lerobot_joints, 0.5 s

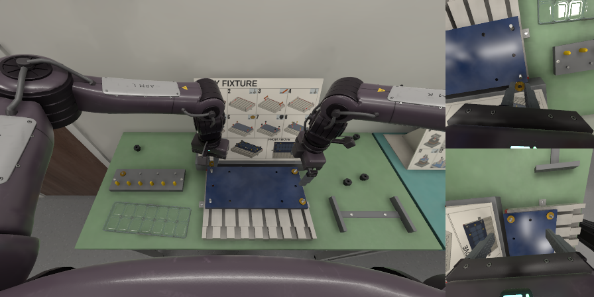R joints 108 53 -123 111 -69 4 55, 440 -256 137, 0 0 -100, -100 0 0, 110. L joints 95 16 -111 90 -71 5 149, 472 38 113, 0 0 -100, 26 97 0, 19. Torso joints 822. Base. Head 0 54. Camera 130 -1 673, 58 0 -81, 0 -100 0
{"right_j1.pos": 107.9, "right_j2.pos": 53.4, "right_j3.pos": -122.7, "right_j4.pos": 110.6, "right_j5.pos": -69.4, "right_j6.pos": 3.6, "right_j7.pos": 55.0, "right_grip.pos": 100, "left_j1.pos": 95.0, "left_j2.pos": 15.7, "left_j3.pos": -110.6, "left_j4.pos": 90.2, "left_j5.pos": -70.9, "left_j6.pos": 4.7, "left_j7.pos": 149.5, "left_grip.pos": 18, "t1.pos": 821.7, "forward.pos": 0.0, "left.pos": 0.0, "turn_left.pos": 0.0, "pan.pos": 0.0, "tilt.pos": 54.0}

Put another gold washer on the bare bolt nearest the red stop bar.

{"right_j1.pos": 107.9, "right_j2.pos": 53.4, "right_j3.pos": -122.7, "right_j4.pos": 110.6, "right_j5.pos": -69.3, "right_j6.pos": 3.6, "right_j7.pos": 54.9, "right_grip.pos": 100, "left_j1.pos": 93.0, "left_j2.pos": 16.0, "left_j3.pos": -111.6, "left_j4.pos": 90.5, "left_j5.pos": -69.5, "left_j6.pos": 2.7, "left_j7.pos": 149.3, "left_grip.pos": 0, "t1.pos": 821.7, "forward.pos": 0.0, "left.pos": 0.0, "turn_left.pos": 0.0, "pan.pos": 0.0, "tilt.pos": 54.0}
